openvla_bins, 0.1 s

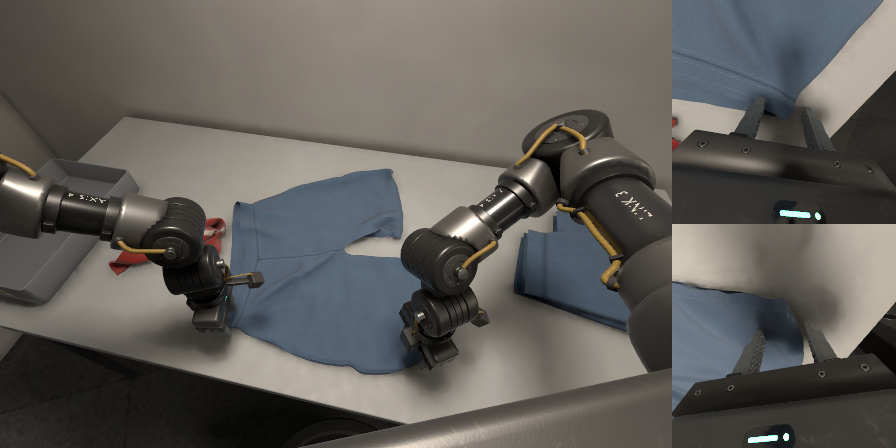R 161 249 644, 0 61 79, 37 73 -57, 55. L -229 200 683, 0 61 79, 3 79 -61, 51. Base. Head -10 52. Camera 692, 0 -62 -79

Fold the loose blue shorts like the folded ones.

128 129 131 128 128 128 127 128 130 129 128 128 128 119 128 128 128 128 128
